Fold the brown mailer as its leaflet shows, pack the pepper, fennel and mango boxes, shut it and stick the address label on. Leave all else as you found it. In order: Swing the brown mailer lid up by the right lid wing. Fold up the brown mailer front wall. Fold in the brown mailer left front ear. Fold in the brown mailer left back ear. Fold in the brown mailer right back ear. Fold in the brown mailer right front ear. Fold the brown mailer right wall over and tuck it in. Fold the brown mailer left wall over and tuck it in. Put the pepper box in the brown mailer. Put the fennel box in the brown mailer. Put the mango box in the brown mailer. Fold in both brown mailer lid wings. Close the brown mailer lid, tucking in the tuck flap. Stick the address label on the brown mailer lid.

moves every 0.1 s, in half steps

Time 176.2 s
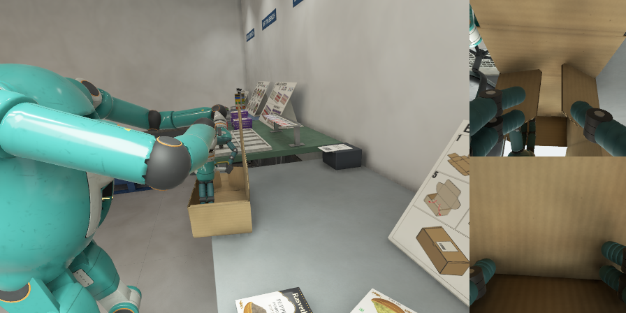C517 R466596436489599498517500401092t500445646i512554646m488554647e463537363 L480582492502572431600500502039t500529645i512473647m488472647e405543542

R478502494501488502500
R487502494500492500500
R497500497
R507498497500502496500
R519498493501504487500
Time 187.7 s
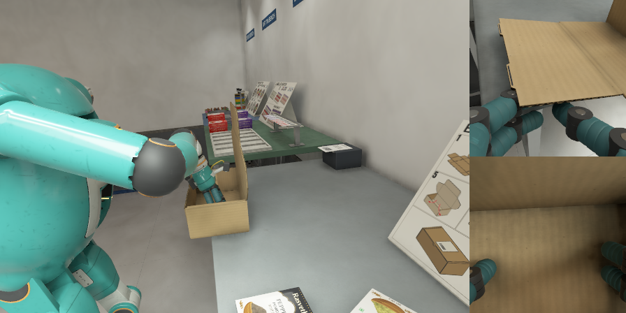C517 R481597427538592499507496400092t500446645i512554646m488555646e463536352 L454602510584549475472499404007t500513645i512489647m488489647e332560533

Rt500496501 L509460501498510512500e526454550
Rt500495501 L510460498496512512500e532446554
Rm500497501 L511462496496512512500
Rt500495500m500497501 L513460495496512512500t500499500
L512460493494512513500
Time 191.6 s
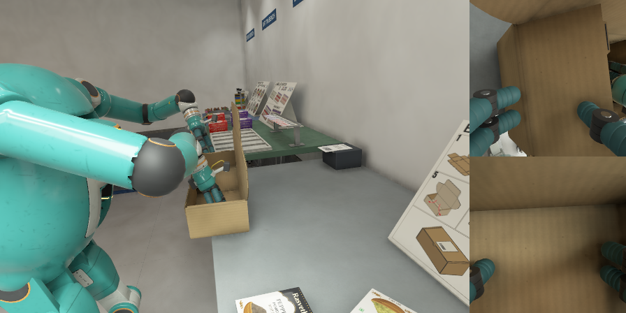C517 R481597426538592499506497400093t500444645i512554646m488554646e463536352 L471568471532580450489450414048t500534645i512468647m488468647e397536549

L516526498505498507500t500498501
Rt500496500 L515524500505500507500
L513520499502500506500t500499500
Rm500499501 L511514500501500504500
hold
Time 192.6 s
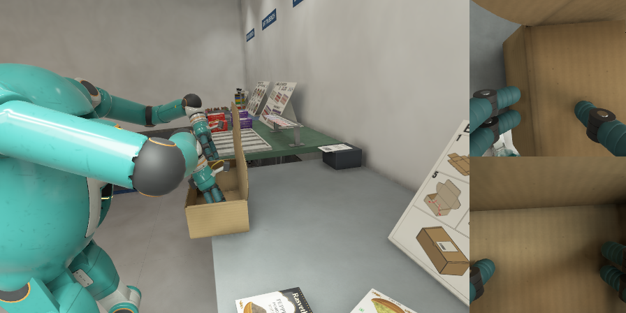C517 R481597426538592499506496400093t500445645i512554646m488554647e463535353 L474573471528583452493452412047t500532646i512468647m488468647e401538546

L503512492513496501500
Rt500496500 L505514491516496502500
L504516494520494501500
L504516494522494502500
Rm500498501 L504518494522494502500
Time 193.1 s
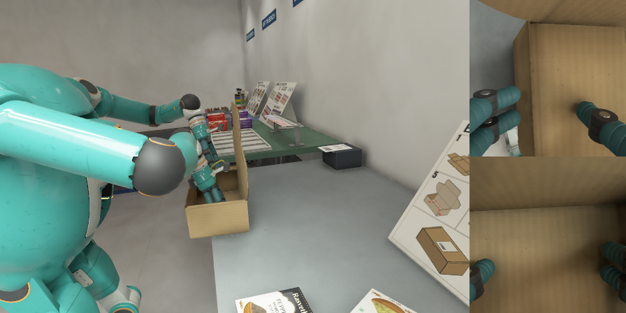C517 R481597426538592499506496400093t500445645i512554646m488554647e463535353 L474577470529590467498467406048t500533645i512468647m488468647e408538542

L505518496522494502500t500499501
L507518495522494500500
L507520497521494498500
L508522499518494497500
L509522501518494497500
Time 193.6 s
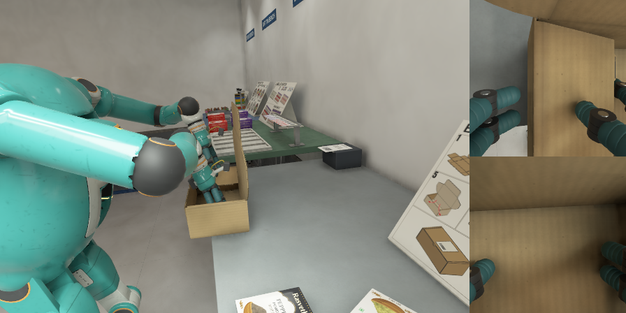C517 R481597426538592499506496400093t500444645i512554646m488554647e463535353 L475581469530594487503485401047t500533646i512468647m488468647e416538537

L510524503516494496500
Rm500498500 L510526505516496496500
L510528505514496497500
L509526507511496496500
Rt500497500 L507526508509496494500
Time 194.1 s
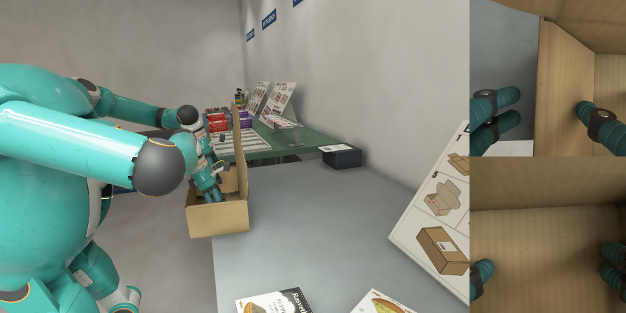C517 R481597426538592499506496400093t500444645i512554646m488554646e463536352 L477587470534594500507498400048t500533646i512468647m488468647e419540533

L506524509505498496500
Rm500498501 L506524509502500495500t500499499
L506524509502500495500
L505518507500500496500
hold
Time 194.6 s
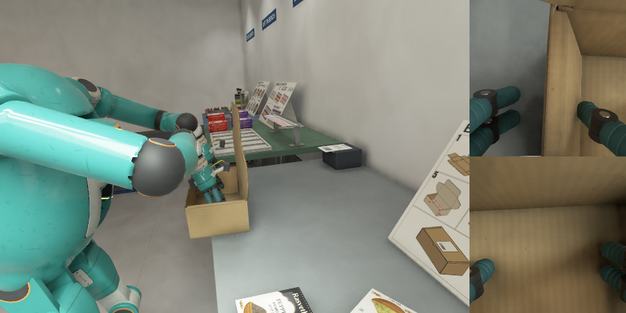C517 R481597426538592499506497400093t500444645i512554646m488554646e463536352 L478592472539592503507500400048t500534645i512468647m488468647e417543533

Rt500497501m500498502 Lt500498500
L501504502
Rt500497501
Lt500501500i500505500m500505500
Rt500497500
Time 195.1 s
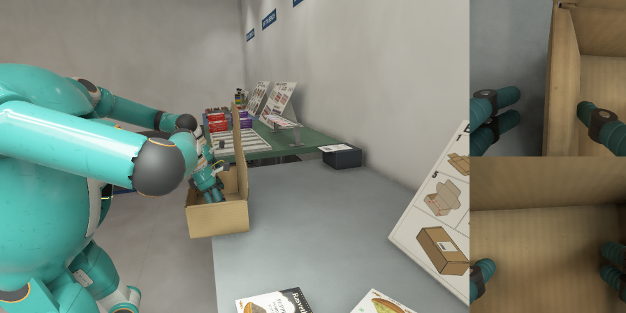C517 R481596426538592499506497400092t500445646i512554646m488554647e463535352 L478593472539592503507500400047t500533645i512469647m488469647e417543534

L503502501i500505500m500505500
Rt500497499 Li500505500m500505500
Li500505500m500505500
Lt500500501i500505500m500505500
Li500505500m500505500
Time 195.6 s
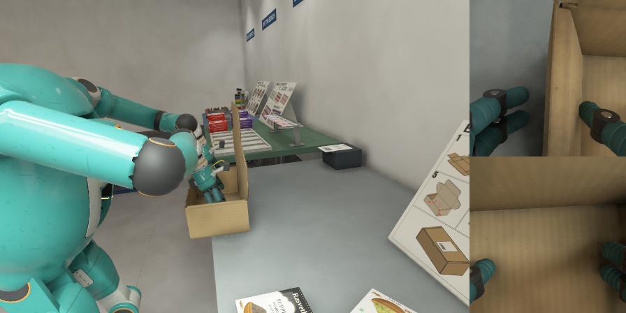C517 R481597427538592499506496400093t500445645i512554646m488554647e463536353 L478593472539592503507500400042t500536645i512477647m488477647e417543534

Li500505500m500505500
Lt500499500i500505500m500505500
Li500505500m500505500
Rm500498500 Li500505500m500505500
Li500505500m500505500
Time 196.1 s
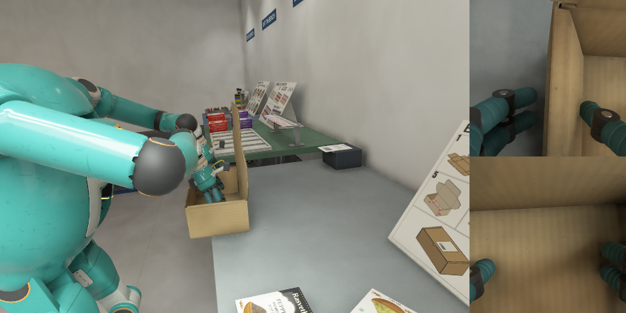C517 R481597426538592499506496400093t500445645i512554646m488554647e463535353 L478592472539592503507500400036t500536646i512483647m488484647e417543534

Li500505500m500505500
Rm500497501 Li500505500m500505500
Li500505500m500505500
Li500505500m500505500
Li500506500m500505500
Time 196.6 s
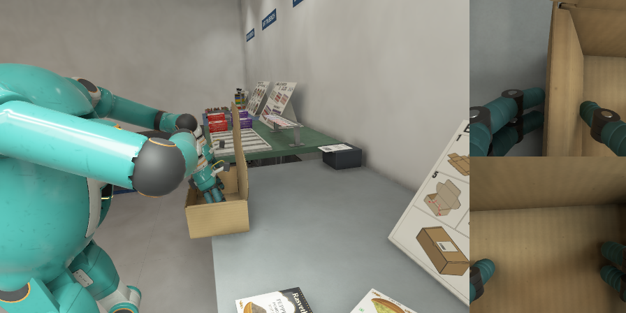C517 R481597426538592499506496400093t500444645i512554646m488554646e463536352 L478592472539592503507500400029t500536646i512490647m488490647e417543534

Li500506500m500503500
Lt500490498i500506497m500506497
Lt500480495i500512494m500512494
Lt500472491i500517490m500518490
Lt500477493
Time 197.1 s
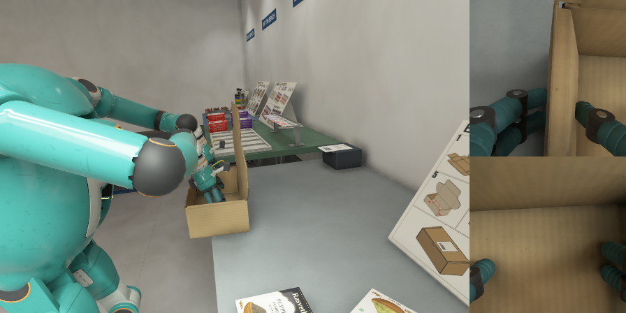C517 R481597426538592499506496400093t500445645i512554646m488555646e463536352 L478593472539592503508500400019t500530645i512493646m488493646e417543534

Lt500477493i500520490m500519491
Rm500497502 Lm500519491
Rt500497501 Lm500519491
Rm500496502 Lt500483494i500521490m500520490
Lt500488496i500520490m500520490
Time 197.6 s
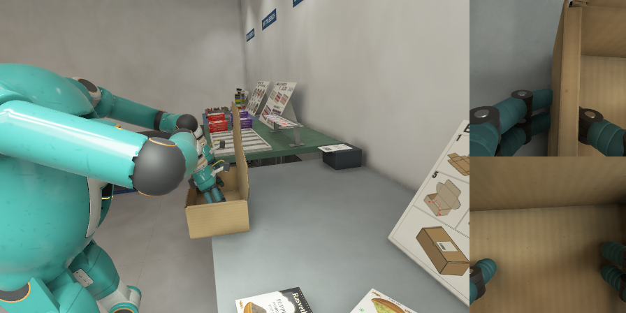C517 R481597427538592499506496400092t500446646i512554646m488555647e463535352 L478593473539592504508501400004t500519642i512498645m488498645e416543534

Rt500496500
L501500491t500492498i500515493m500514494
Rm500495501 L503502490498500501500t500494498i500512494m500512495
L503504490t500496499i500510495m500510496
L503506490t500498500i500509496m500509496
Rt500496499 L503508490t500499500
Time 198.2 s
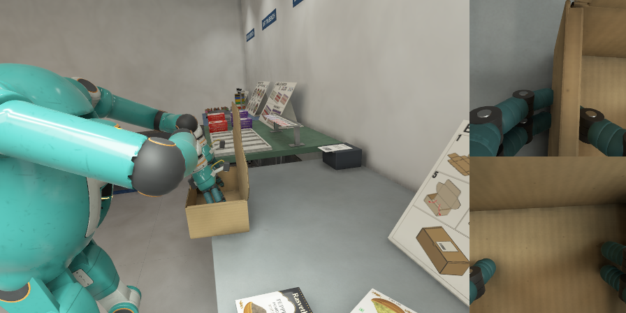C517 R481597426538592499506496400092t500445646i512554646m488555647e463535352 L478593473539592504509501400005t500520644i512498646m488498646e416543534

L503510490t500499500
L503512490t500499500
Rt500496500 L503514490t500499500m500508497
Rm500495500 Lt500499500m500507497
Lt500499500m500508497
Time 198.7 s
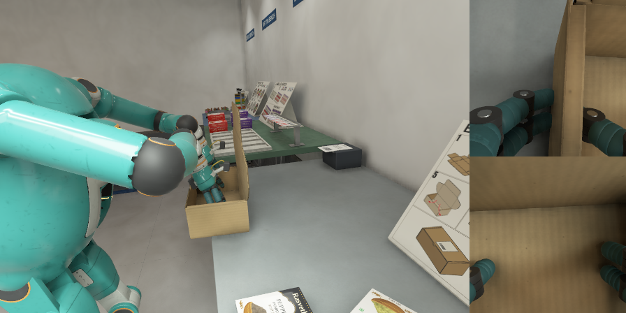C517 R481597426538592499506496400093t500445645i512554646m488555647e463535352 L478594473539592504509501400006t500521644i512499646m488498646e416543534

Lt500499500i500508497
Lt500500499
Lt500500499
R506522500 L506508489t500499500
R518520497 L517508489t500500501
R535520497m500494502 L534506489
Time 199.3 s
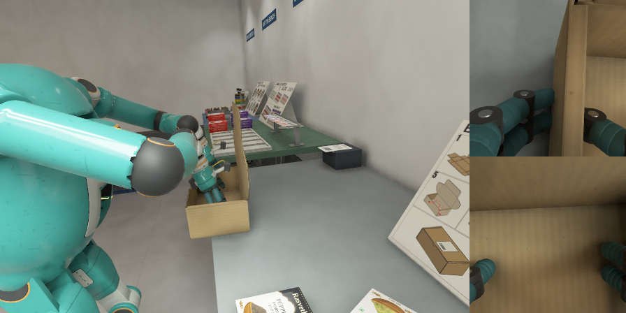C517 R482597426538593499506497400093t500445645i512554646m488555646e463535352 L479594473539592504509501400006t500522644i512499646m488499646e417543533

R553520498 L549506489498500501500
R559518498498498501500 L557506491i500506497
R559518498 L555506493t500498499m500506497
R559516498m500492502 L554504494500498500500t500497499i500504498
R558516499500498500500t500498501 L554504494m500505498
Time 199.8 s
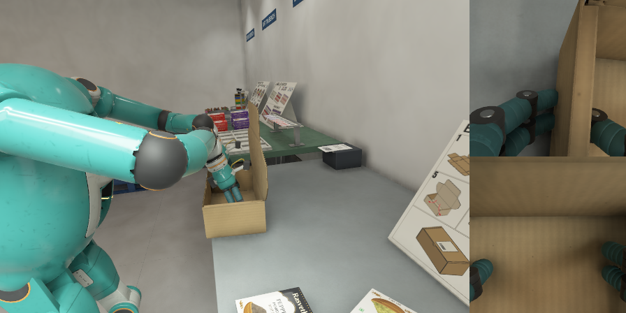C517 R496597426538593499508496400095t500443645i512554646m488556647e464533353 L493594472539592504510500400006t500524645i512502645m488501645e423542528

R558516499t500499500 L554504496
R558514499t500500501m500492501 L557504497
R559514498500498500500t500501500m500492501 L557504497500498500500i500503499
R559514498t500502501 L555504498t500495499i500505499m500507498
R559514498t500503500 L554504496m500507497
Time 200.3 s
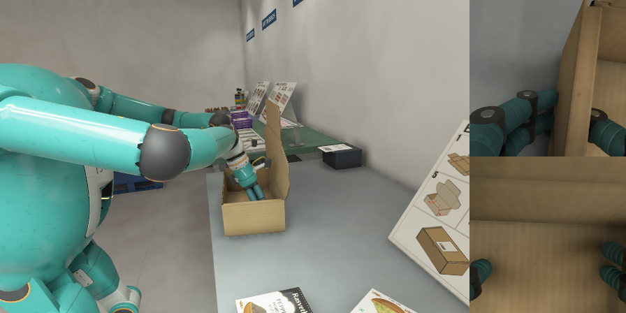C517 R511597426537593500509496401095t500442645i512554646m488554647e465530356 L507594472539592505511501401006t500524645i512502645m488500646e430540520

R559512498499498498500 L555504498498498501500
R553512498t500504500 L551506497i500504498
R542512497 L538506498499498498500
R527512498 L523504499
Rt500503501
